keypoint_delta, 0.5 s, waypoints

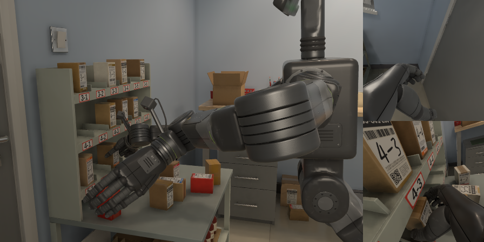R -277 378 1282, -77 60 23, 28 0 96, 69, tips 15 4 125, 21 88 126, 4 88 125, -13 89 121, -27 89 109. L -167 276 651, -74 64 22, 28 0 96, 75, tips 15 -2 125, 21 -92 126, 4 -92 125, -13 -92 122, -28 -94 108. Base. Camera 1237, 0 19 98, 100 1 0

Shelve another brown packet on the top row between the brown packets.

R606473538559529413485533428t500501500i500501500m500501500r500501500l500502499 L501500500498499496501499505t500500500i500500500m500500500r500500500l501500500 B500500500
